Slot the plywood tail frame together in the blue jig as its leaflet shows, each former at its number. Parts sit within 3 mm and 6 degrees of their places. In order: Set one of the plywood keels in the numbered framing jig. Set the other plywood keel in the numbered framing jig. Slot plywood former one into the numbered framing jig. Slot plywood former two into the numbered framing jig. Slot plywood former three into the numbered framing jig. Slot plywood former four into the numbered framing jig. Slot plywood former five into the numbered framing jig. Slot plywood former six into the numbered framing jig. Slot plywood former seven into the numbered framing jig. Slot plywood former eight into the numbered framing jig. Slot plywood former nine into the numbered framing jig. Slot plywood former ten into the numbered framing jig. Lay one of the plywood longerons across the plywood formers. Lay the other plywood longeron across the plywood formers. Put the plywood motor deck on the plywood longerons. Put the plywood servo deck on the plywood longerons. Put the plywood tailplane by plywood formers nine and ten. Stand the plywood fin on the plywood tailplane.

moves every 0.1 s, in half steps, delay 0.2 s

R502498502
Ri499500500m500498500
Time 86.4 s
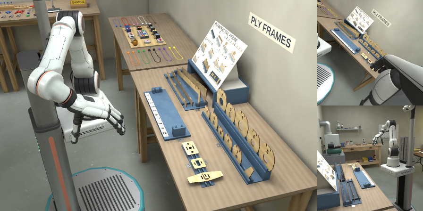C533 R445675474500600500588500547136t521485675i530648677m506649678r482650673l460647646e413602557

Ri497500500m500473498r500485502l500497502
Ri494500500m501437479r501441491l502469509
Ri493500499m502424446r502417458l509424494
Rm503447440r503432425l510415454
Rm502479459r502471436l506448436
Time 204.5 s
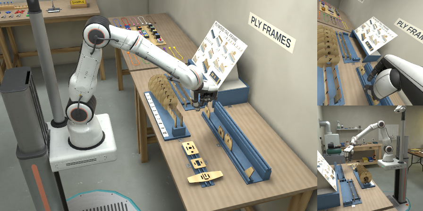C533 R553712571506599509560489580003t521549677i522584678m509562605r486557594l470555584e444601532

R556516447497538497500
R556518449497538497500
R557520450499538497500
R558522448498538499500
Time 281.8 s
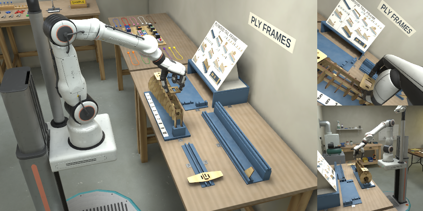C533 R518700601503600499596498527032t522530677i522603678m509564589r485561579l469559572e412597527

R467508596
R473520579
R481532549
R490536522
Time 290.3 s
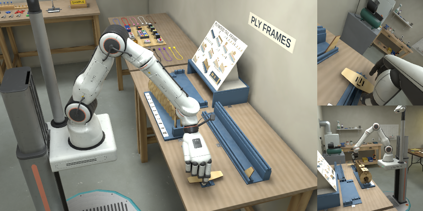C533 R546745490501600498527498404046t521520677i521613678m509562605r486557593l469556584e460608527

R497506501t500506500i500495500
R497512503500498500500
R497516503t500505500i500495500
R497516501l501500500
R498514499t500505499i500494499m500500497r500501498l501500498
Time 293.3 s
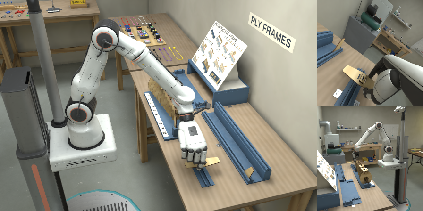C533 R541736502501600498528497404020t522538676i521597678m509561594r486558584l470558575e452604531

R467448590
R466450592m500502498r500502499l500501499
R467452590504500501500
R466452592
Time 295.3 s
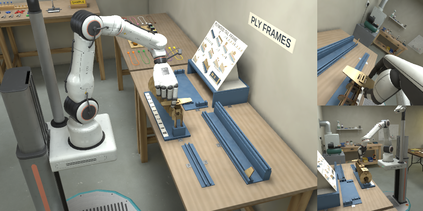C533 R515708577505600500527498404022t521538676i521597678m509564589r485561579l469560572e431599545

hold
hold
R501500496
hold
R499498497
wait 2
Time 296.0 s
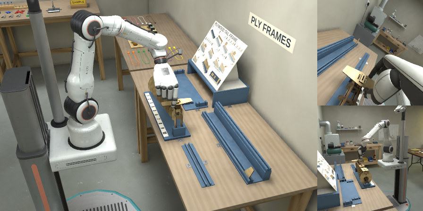C533 R516709577505600500527499404022t521538676i521597678m509564589r485561579l469560572e432599545

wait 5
R498506499501500498500
R497512501499502497500
R497516501
R498514499
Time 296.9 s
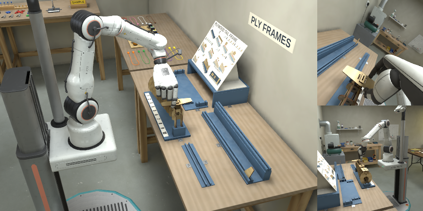C533 R515709577505600500527498404022t521538676i521597678m509564589r485561579l469560572e431599545

R499508497
hold
hold
hold
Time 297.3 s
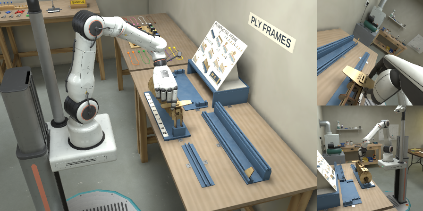C533 R515712578506600499526497404022t521538676i521597678m509564589r485561579l469560572e433600546

R499502497
R499506497
R499506497
R501504498
hold
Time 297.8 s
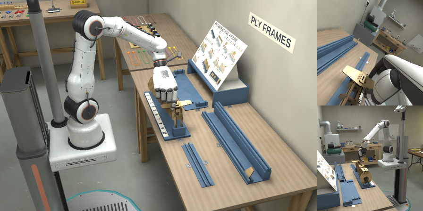C533 R515713578506600499527498404022t521538676i521597678m509564589r485561579l469560572e433600546

hold
hold
Rt501506499i501493499
Rt500501500i500499500
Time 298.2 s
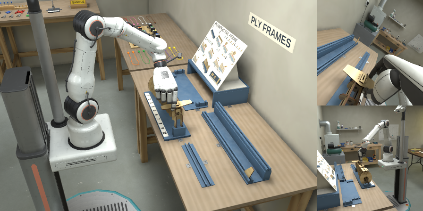C533 R516713578506600499526498404022t521538676i521597678m509564589r485561579l469560572e433600547

Rt500499500i500501500
Rt500498500i500502500
Rt500498500i500502500
Rt500498500i500502500
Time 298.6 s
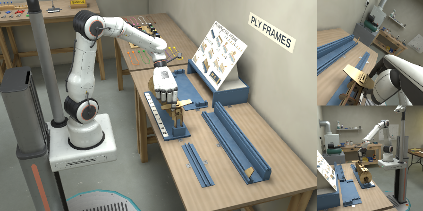C533 R516713578506600499526498404024t521536676i521599678m509564589r485561579l469560572e433600547

Rt500496500i500502500m500499502r500499501l500499501
Rt500496500m500499508r500498506l501497504
Ri500501500m500499508r500498505l501497508
Rt501498500i500501500m500500509r500498509l501499505
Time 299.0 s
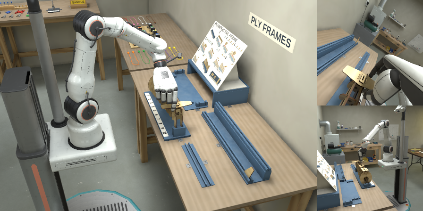C533 R516713578506600499526498404028t521533676i521602678m509563590r485560580l468559573e433600547

R499490497m500499508l501500503
R499476497m500500503r500499507l501500502
R499472497m500500503r500500503l500500502
Rm500500503r500500503l500500502
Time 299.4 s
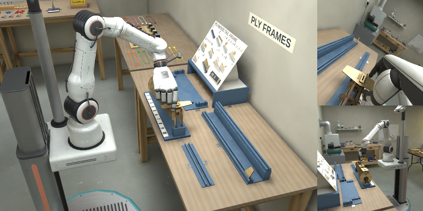C533 R516713578506600499527498404031t521531676i521603678m509562601r486557589l469557579e433600546

Rl500500502
Rl501500502
hold
R505488491500496500500t500505500i500495500l501499502
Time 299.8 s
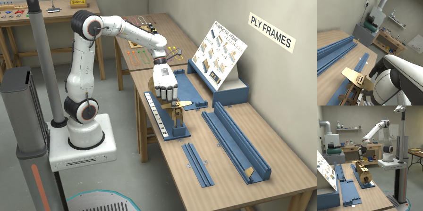C533 R515709577506600499526498404031t521530676i521603678m509562605r486557593l469557582e432599545

R518470479500490500500t500510500i500489500
R538464458501482498500t500510500i500488500
R559474438501470498500t500510500i501488500
R572486425499464497500t500509500i500495500
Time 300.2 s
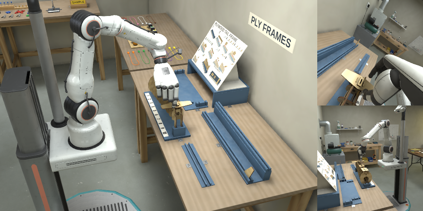C533 R517707576506600499530498405024t522535676i521598678m509562605r486557594l470556584e430599543

R574494422499462497500t499507500i500495500
R574500422498462495500t500502500i500496500
R574504422498462495500t500499500i500499500
R573506424498462495500t501503500i501496499m500500499r500500499l500500499
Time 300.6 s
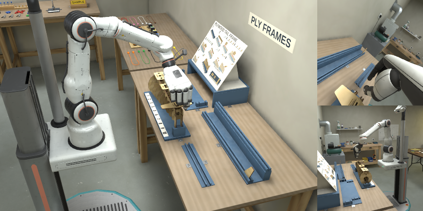C533 R534703559506600501556498417006t521547676i522587678m509562605r486557594l470556584e426597536

R575508424498464495500t500501500i500499500m499500500r501500500l501500500
R573510424500464494500i500497500r500500499
R573512424500462494500t500506498i501493498m500500497r500500497l501500498
R572514425498464493500t500501500i500501500m500500501r499500500l500500501
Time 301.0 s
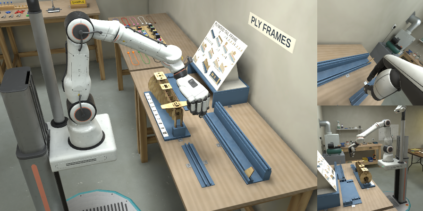C533 R548705545506600502575496434003t522549676i523584678m509562605r486557594l470556584e427597534

R568514430498466495500r500500501l500500501
R563514435499468496500m500500502
R551510444500474494500
R541508455500480494500
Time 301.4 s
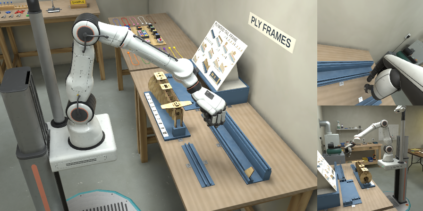C533 R564708529507600503590495457001t522550676i523583678m509562605r486557593l470555584e436599532

R536508462499482496500
R537510460499482497500
R537512460499484497500
R536512462499484496500
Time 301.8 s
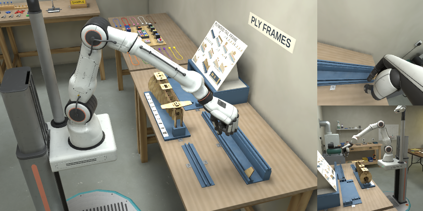C533 R575711518508600504597494476002t522549676i523584678m509562606r486557594l470556585e447602527

R534512463499482496500
R536512462501480496500
R542516457501478496500
R548522453501476498500
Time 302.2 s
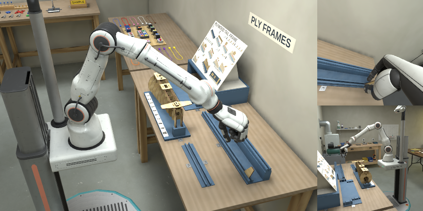C533 R582713510508600504599492487002t522549676i523584678m509562606r486557594l470556585e453605524

R552528448499474497500
R556538443499474496500
R552546446501474496500
R533548467501484496500
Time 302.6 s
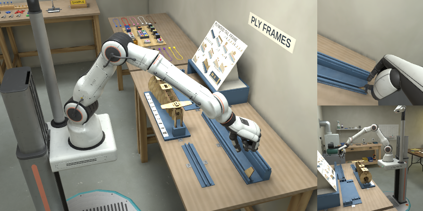C533 R592718500507600505600492506002t522549676i523584678m509562606r486557594l470556585e465613516

R513546487501494496500
R500540500
R497538501
R499540502
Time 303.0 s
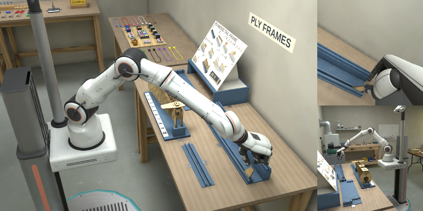C533 R600729492508599506598491519002t522549676i523584678m509562606r486557594l470556585e476623508

R499538502500500500500
R497530501
R497520501
hold
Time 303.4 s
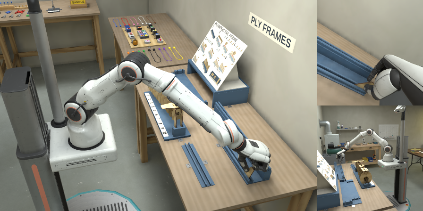C533 R600738492508599507598491519002t522549676i523584678m509562606r486557594l470556585e479627507

hold
R497496501
hold
hold
